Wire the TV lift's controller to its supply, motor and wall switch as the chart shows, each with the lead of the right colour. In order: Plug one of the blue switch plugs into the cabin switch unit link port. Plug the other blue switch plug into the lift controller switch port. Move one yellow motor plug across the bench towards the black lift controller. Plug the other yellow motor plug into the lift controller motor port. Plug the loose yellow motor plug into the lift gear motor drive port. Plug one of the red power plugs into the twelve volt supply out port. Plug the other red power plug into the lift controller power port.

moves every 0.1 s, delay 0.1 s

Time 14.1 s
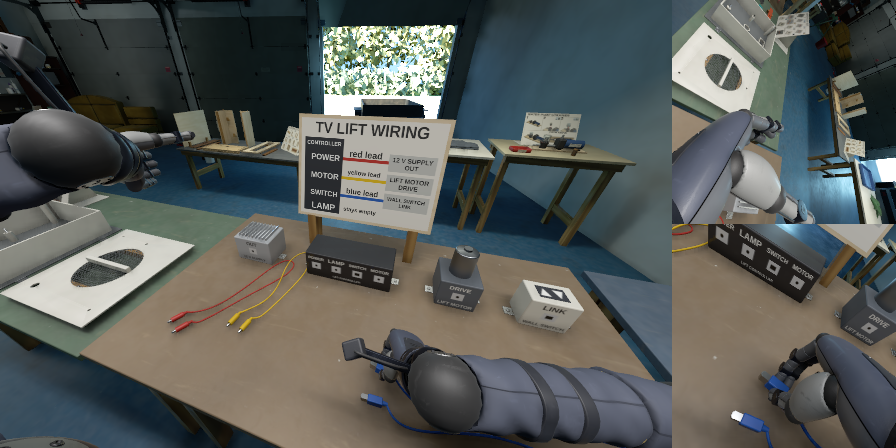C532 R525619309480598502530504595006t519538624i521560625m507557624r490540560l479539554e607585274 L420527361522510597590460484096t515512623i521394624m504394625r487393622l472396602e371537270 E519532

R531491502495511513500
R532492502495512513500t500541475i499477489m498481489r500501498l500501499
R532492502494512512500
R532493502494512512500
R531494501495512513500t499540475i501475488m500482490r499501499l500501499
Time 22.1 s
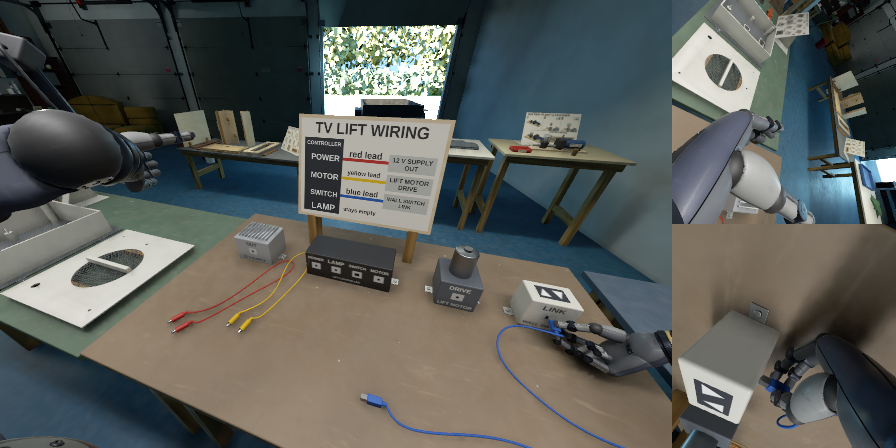C532 R625619330419511558510599497006t516537624i527559625m505558624r490543556l478541551e633582227 L420527361522511597590460484096t515512623i521394624m504394625r487393622l472396602e370537270 E519532

R500500499
R501501503
R502501505
R502500505
R501499506
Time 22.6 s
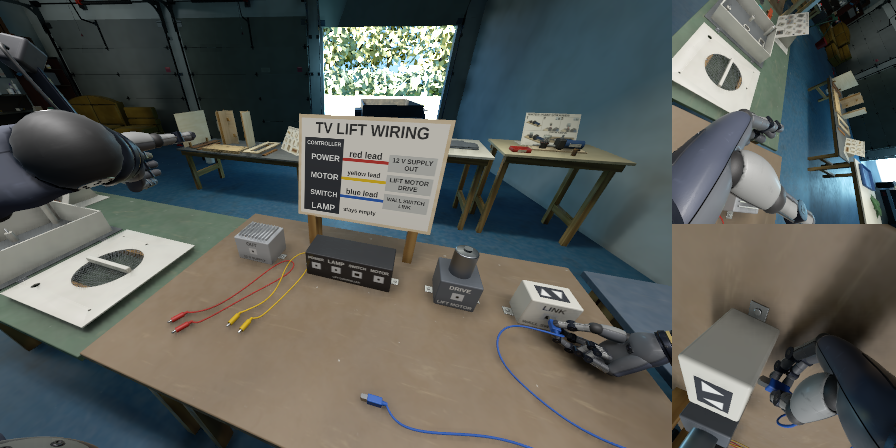C532 R625619330419510557510599497006t516537624i527558625m507558624r490543556l478541551e633582228 L420527361522510597590460484096t515512623i521394624m504394625r487393622l472396602e371536270 E519532

R501499507 L500501501
R502499508
R502499509
Rt510542474m498477487
Rt507542474m498479489
